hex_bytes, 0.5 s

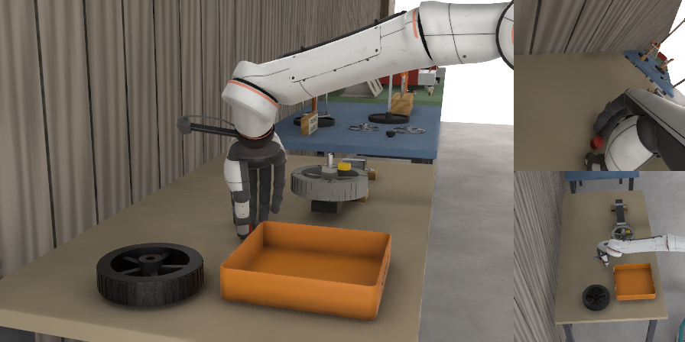R -24 359 1070, 0 100 1, -1 -1 100, 44, tips 21 34 176, 30 99 178, 6 100 178, -18 99 173, -40 102 155. Camera 382, 0 24 97, 100 0 0

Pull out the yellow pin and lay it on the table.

7FC8045EC800800800A89800800800800800800800800800800800800800800800
